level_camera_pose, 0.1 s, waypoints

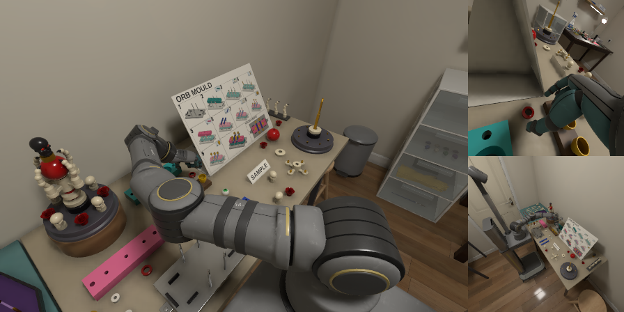R -149 544 597, -3 95 32, 100 0 8, 38, tips 13 4 105, 13 73 105, 5 37 62. Base. Camera 1400, 0 64 77, 100 0 0
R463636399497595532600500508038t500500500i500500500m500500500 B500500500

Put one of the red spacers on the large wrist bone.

R463636399497594533600500509032t500506500i500494500m500500499
